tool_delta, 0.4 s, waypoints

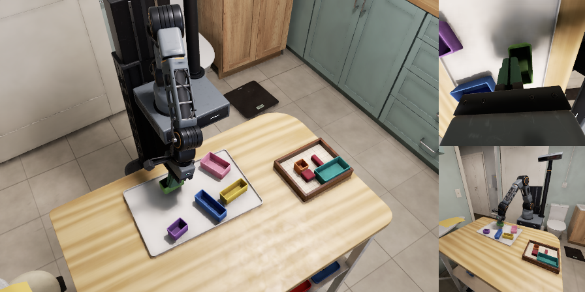R -144 1004 688, -28 95 -17, -58 -3 81, 2. Base. Camera 1930, 0 77 64, 100 0 0

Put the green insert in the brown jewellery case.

R479475435502494474498 B500500500
